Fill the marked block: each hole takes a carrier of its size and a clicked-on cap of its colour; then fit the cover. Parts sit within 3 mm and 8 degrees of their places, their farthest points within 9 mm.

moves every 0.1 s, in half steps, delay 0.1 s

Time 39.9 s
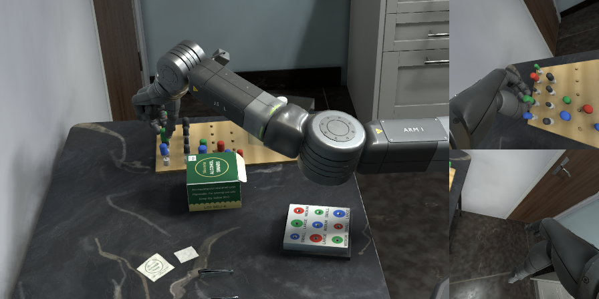C533 R557640632500600500412500547096t515488623i521606624m504606625r487607622l472604602e637624664 L455681546497600503561505421010t515466624i524441625m506441625r490457556l478459551e531654481

L504504499
L503502500t500495499i499503499m500502499
Lt500501500i500501500m500501500
L503500500i500499500m500499500
Lt500501500i500498500m500498500
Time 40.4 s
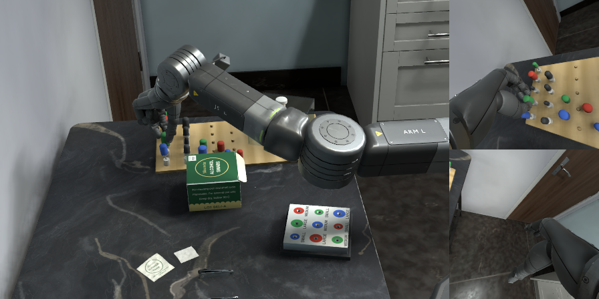C533 R557640632500600500412500547096t515488623i521606624m504606625r487607622l472604602e637624664 L455683546497600503561505421011t515467624i524441625m506441625r490457556l478459551e531655480

Lt500501500i500497500m500497500
Lt500502500i500497500m500497500
Lt500505500i500495500m500495500r500500503l500500502
Lr500501504l500501503
Lr500502507l501502506
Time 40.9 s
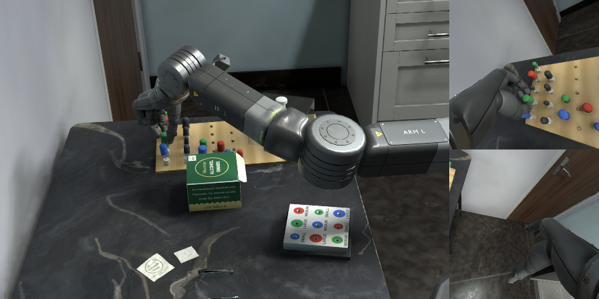C533 R557640632500600500412500547096t515488623i521606624m504606625r487607622l472604602e637624664 L455684546497600503561505421018t514470624i524437625m506437625r490458556l478459551e531655480

L503494500
L503484500r500500504l500500503
L506474500500502500500r500500502l500500502
L516468499500514500500i499500500r500500502l500500502
L527470497500526500500
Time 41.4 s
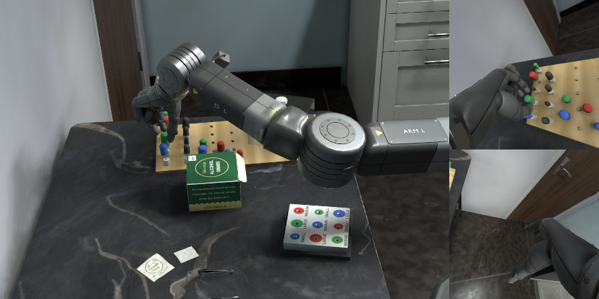C533 R557640632500600500412500547096t515488623i521606624m504606625r487607622l472604602e637624664 L455682546497600503561505421024t514473624i524434626m506434625r490459564l478460557e531654481

L544476494500534500500r500500502e506496486
L558486492500536500500e508500471
L567500489500536500500
L564516489500536500500
L550528492501536499500
